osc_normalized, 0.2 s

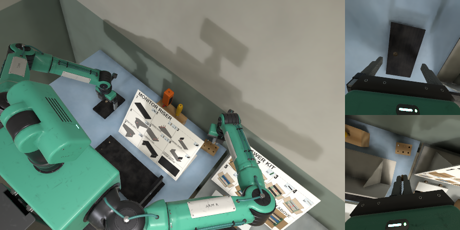R 644 -284 240, 1 0 -100, 43 -90 1, 6. L 516 330 55, 0 -1 -100, 5 -100 1, 110. Base. Camera 14 -324 1378, 45 22 -86, 63 -77 14

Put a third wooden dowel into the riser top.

[-0.297, -0.025, -0.002, 0.000, 0.000, 0.000, 1.00, -0.001, -0.002, 0.002, 0.000, 0.000, 0.000, -0.99, 0.000, 0.000, 0.000]
